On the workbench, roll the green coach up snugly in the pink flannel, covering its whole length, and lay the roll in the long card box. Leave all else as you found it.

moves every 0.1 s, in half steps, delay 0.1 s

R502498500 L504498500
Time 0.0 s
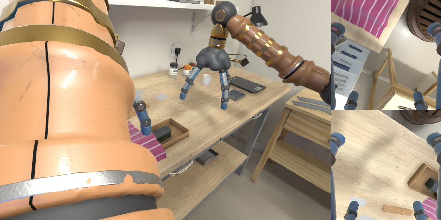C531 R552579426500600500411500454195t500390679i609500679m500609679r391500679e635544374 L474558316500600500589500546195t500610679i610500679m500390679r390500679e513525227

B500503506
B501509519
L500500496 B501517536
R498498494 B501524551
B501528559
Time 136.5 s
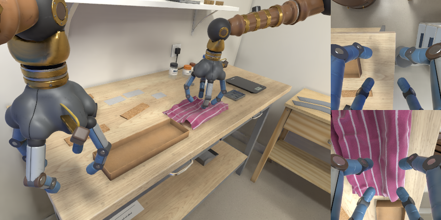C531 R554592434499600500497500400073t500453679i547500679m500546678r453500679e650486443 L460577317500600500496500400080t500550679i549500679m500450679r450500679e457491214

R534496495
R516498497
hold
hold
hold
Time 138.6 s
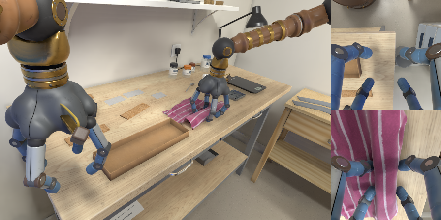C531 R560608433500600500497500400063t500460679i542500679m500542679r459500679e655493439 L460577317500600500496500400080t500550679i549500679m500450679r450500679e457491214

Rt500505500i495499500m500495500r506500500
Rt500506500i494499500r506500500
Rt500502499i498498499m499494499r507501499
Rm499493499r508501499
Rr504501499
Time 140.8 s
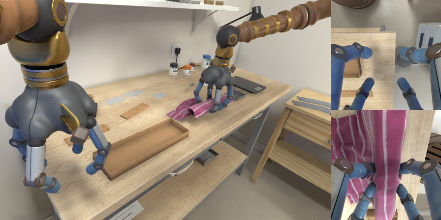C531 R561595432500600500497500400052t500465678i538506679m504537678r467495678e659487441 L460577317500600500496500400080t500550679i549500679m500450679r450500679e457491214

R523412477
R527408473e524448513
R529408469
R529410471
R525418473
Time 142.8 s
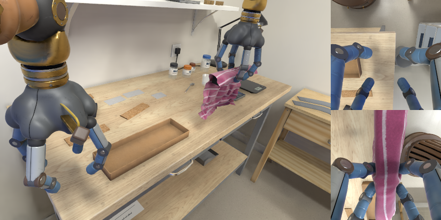C531 R571557421500600500497500400052t500465678i538506679m504537678r467495678e671467445 L460577317500600500496500400080t500550679i549500679m500450679r450500679e457491214

R473544527
R463542537
R457536544
R458534546
R458536546
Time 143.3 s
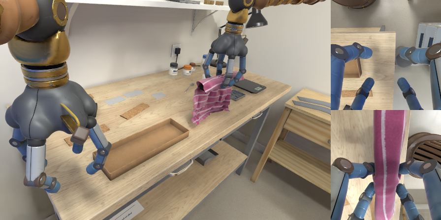C531 R563568430500600499497499400052t500465678i538506679m504537678r467495678e663473446 L460577317500600500496500400080t500550679i549500679m500450679r450500679e457491214

R458538546
R459540541
R461542541
R461544541e450516502
R463546539
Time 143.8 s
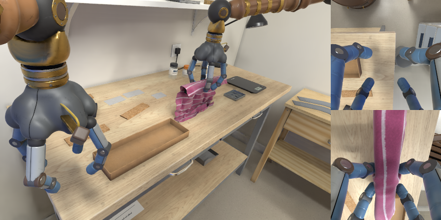C531 R551580443501600499497499400052t500465678i538506679m504537678r467495678e651479446 L460577317500600500496500400080t500550679i549500679m500450679r450500679e457491214

R465546537
R467546535
R467546533
R469544533
R471542531
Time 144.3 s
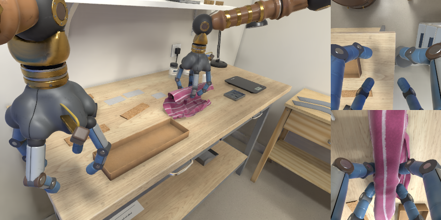C531 R540593454500600499497499400052t500465678i538506679m504537678r467495678e637485445 L460577317500600500496500400080t500550679i549500679m500450679r450500679e457491214

R475538529
R477532527
R479526523
R481520521
R488514514
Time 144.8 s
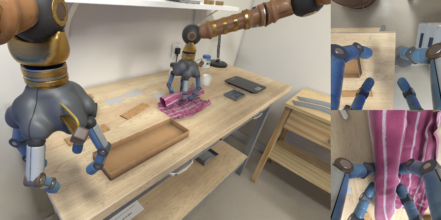C531 R533604462500600499497499400052t500465678i538506679m504537678r467495678e626490442 L460577317500600500496500400080t500550679i549500679m500450679r450500679e457491214

R494508508
R498502502
hold
hold
hold
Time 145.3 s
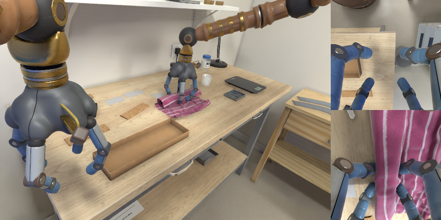C531 R531607465500600499497499400052t500465678i538506679m504537678r467495678e623492442 L460577317500600500496500400080t500550679i549500679m500450679r450500679e457491214

hold
hold
R504498498504500504500e502496502
R506498496508500508500
R510496494516500513500
R512496490521500521500
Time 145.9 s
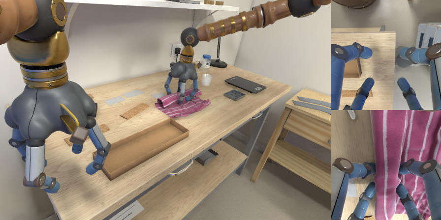C531 R531607465497600503497503400052t500465678i538506679m504537678r467495678e625491442 L460577317500600500496500400080t500550679i549500679m500450679r450500679e457491214

R512496488525500525500
R512496488525500525500
R512496488525500525500
R512496490527500525500
R512498488527500525500
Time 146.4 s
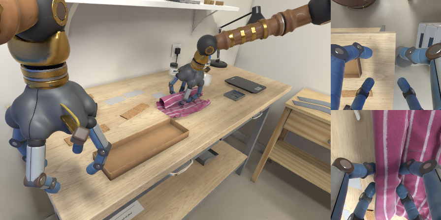C531 R533605463476594525494525403052t500465678i538506679m504537678r467495678e645496439 L460577317500600500496500400080t500550679i549500679m500450679r450500679e457491214

R512498488525500525500i488496496m496489496r511504496
R512496488521500519500t500503498i493496497m496494497r506504497
R514494486514500514500t500494499i502496499m496503499r494504499
R514494486506500506500t500489500i508496500m496509500r487506500
R515496483500500500500t500489501i509493501m496510501r486506501
